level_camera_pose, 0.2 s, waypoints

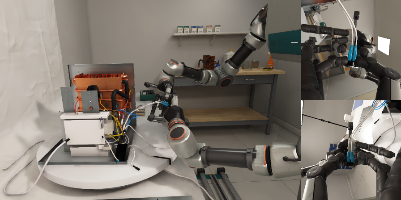R 51 219 780, -8 26 -96, -35 90 27, 26, tips 0 -23 145, 23 100 131, 0 21 147, -23 100 131. L 68 226 777, -9 -23 97, 26 -94 -20, 10, tips 0 16 128, 23 -79 145, 0 -12 130, -23 -78 145. Base. Camera 475, -1 26 97, 100 3 0
R513555445492526404465590527026t500500500i500500500m500500500r500500500 L517557444491477597526406480010t500500500i500500500m500500500r500500500 B500500500

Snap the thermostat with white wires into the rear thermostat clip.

R513555445492526404465590527020t500504500i500503497m500496500r500502498 L517557444491478597526405481000t500495498m500510495
